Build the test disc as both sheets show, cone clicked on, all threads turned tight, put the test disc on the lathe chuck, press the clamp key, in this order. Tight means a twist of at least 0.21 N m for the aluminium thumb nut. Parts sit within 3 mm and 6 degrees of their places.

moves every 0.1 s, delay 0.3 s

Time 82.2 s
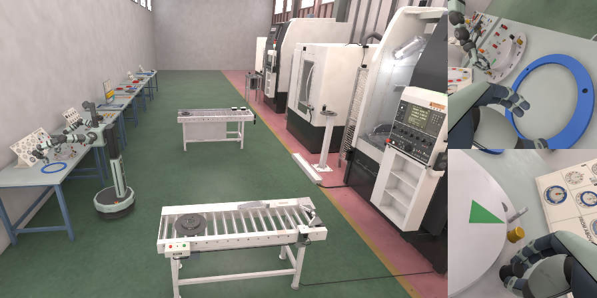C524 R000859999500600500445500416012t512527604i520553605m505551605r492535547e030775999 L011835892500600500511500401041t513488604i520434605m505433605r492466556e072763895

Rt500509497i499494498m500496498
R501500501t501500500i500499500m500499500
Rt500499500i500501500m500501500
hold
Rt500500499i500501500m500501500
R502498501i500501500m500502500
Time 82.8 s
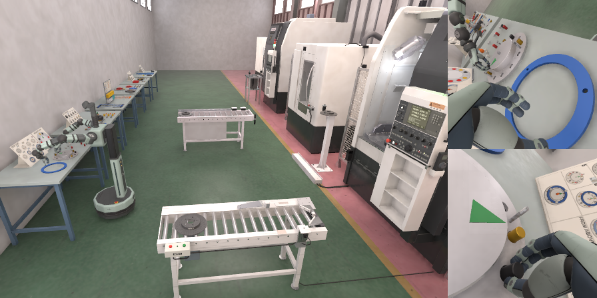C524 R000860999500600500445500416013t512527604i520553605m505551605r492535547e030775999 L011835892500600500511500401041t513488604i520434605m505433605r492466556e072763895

R502494501t500496500i500505500m500506500
R501488502t500493501i500507500m500508500r500499504e501497502
R501478502t500494501i500504500m500506500e502492503
R502469503i500501500m500502500r500499505
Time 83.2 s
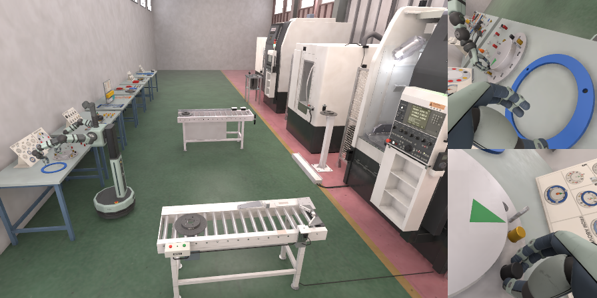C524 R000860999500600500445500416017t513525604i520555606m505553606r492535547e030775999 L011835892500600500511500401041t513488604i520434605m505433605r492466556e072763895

R508463513500502500500t500499500r500499505
R516462525500504500500
R524475539500506500500
R529491550500506500500
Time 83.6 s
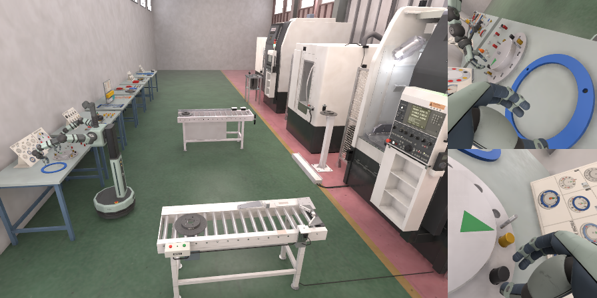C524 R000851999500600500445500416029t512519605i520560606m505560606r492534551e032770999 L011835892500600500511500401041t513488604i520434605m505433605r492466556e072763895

R531499554500507499500e529500548
R531500554500507499500
R531500554500507500500
R531500554500507500500
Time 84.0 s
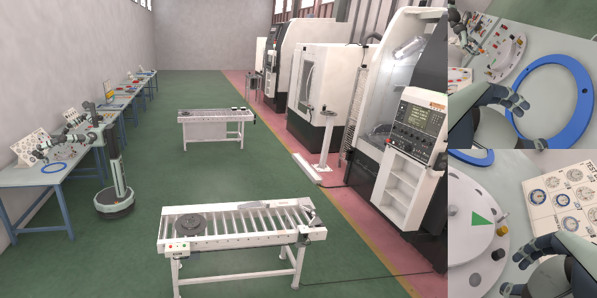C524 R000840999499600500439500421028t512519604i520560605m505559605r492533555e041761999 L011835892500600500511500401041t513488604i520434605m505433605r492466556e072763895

R532499553500507500500
R532499553500507500500
R532500554500507499500
R531500554501507499500
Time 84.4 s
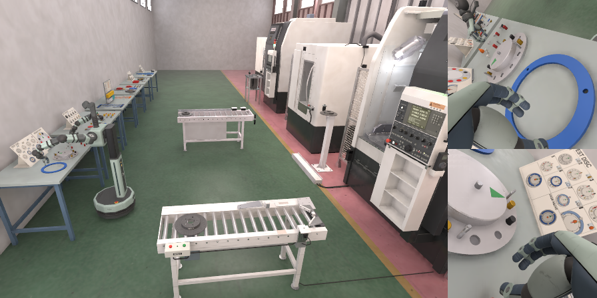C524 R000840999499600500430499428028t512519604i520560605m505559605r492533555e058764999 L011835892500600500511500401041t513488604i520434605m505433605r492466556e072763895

R531500553501507499500
R531501551500507499500e540561508
R527504545500507499500e533545501
R523509538501507499500e527526499
